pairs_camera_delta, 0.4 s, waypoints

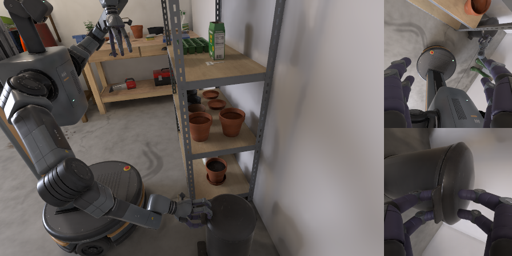R 80 431 957, 90 34 28, 44 -77 -47, 37, tips 22 -28 156, 22 28 156, -22 28 156, -22 -28 156. L -376 -408 1053, 16 93 32, 52 20 -83, 151, tips 22 88 176, 22 -88 176, -22 -88 176, -22 88 176. Camera 1249, -6 -84 -55

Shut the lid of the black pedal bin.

R: position x=+0 y=+7 z=+4 rotation rx=+0.0 ry=+0.0 rz=+0.2 grip=-1 thumb thumb_x=+0 thumb_y=+0 thumb_z=+0 index index_x=+0 index_y=+0 index_z=+0 middle middle_x=+0 middle_y=+0 middle_z=-1 ring ring_x=+0 ring_y=+0 ring_z=+0 | L: position x=+0 y=+0 z=+0
